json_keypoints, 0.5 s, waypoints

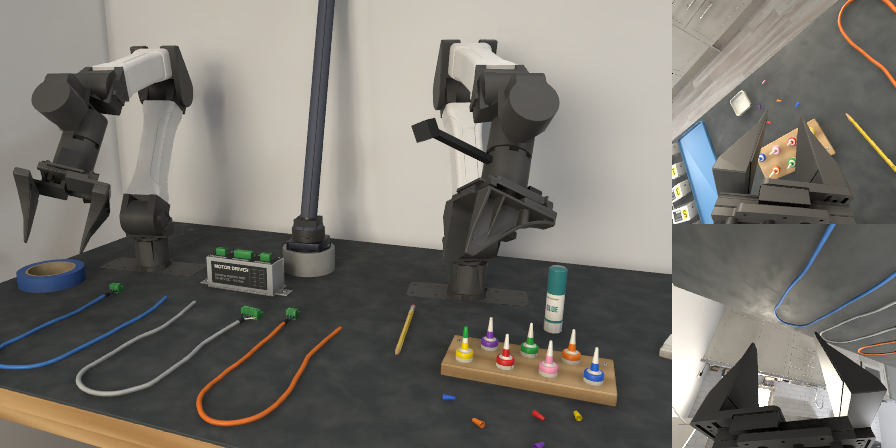R 313 -300 924, 60 3 -80, -43 85 -29, 75. L 361 297 969, 62 -10 -78, -66 -59 -46, 40. Camera 1025 323 1169, -94 -25 -25, -25 97 0
{"right": {"points": [241.1, -303.8, 1020.5, 333.2, -341.0, 938.1, 292.3, -259.8, 910.5]}, "left": {"points": [286.6, 309.2, 1062.1, 341.3, 279.2, 955.2, 381.5, 314.9, 982.9]}}

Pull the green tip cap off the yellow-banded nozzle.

{"left": {"points": [257.2, 305.2, 1007.0, 300.4, 297.9, 893.7, 330.9, 313.9, 910.7]}}
